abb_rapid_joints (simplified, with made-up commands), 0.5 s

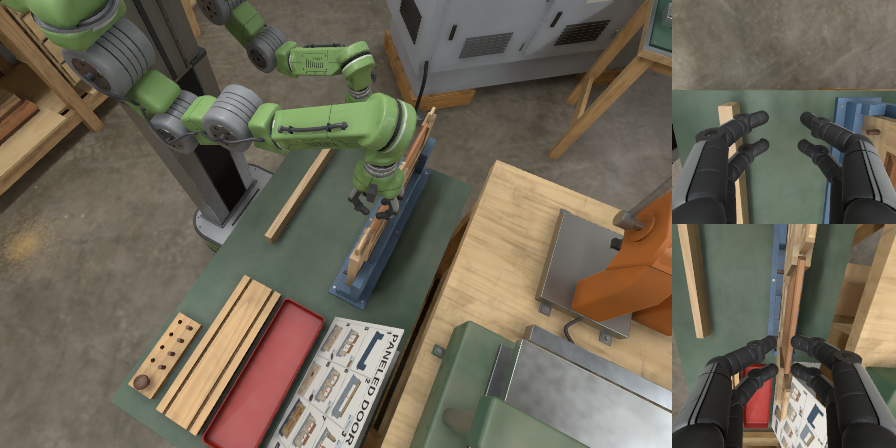R joints -6 34 71 14 116 153 114, 628 -142 313, 5 1 -100, 99 13 6, 15, tips 18 -15 146, 18 15 146, -18 15 146, -18 -15 146. L joints -6 -33 77 71 117 140 -52, 454 199 128, 12 14 -98, 99 -2 12, 34, tips 18 25 147, 18 -25 146, -18 -25 146, -18 25 146. Torso joints 690. Base. Camera 712 -497 972, -19 38 -91, 88 47 1
T_ROB_R: MoveAbsJ [-5.6,33.9,70.6,13.6,116.0,153.2,113.9], v10, fine, tool0;
T_ROB_R: g_MoveTo 14.5;
T_ROB_R: Set_thumb [18.4,-15.0,146.1];
T_ROB_R: Set_index [18.4,15.5,145.8];
T_ROB_R: Set_middle [-18.4,15.3,145.7];
T_ROB_R: Set_ring [-18.4,-14.9,145.7];
T_ROB_L: MoveAbsJ [-5.6,-32.7,76.6,71.3,117.3,139.6,-52.1], v10, fine, tool0;
T_ROB_L: g_MoveTo 34.4;
T_ROB_L: Set_thumb [18.1,25.2,146.6];
T_ROB_L: Set_index [18.4,-25.1,146.2];
T_ROB_L: Set_middle [-18.4,-25.3,146.2];
T_ROB_L: Set_ring [-18.4,25.0,146.5];
Set_torso [690.2];
Set_base [0.0,0.0,0.0];

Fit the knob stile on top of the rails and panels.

T_ROB_R: MoveAbsJ [-2.9,18.4,87.5,14.7,120.0,150.3,93.6], v150, fine, tool0;
T_ROB_R: g_MoveTo 17.3;
T_ROB_R: Set_thumb [18.4,-16.3,146.6];
T_ROB_R: Set_index [18.4,16.4,146.2];
T_ROB_R: Set_middle [-18.4,16.3,146.7];
T_ROB_R: Set_ring [-18.4,-16.9,146.2];
T_ROB_L: MoveAbsJ [-23.3,-34.5,69.3,78.7,119.3,141.4,-34.1], v300, fine, tool0;
T_ROB_L: g_MoveTo 34.2;
T_ROB_L: Set_thumb [18.1,25.3,146.5];
T_ROB_L: Set_index [18.4,-24.7,146.1];
T_ROB_L: Set_middle [-18.4,-25.8,146.2];
T_ROB_L: Set_ring [-18.4,24.5,145.8];
Set_base [0.2,0.0,0.0];
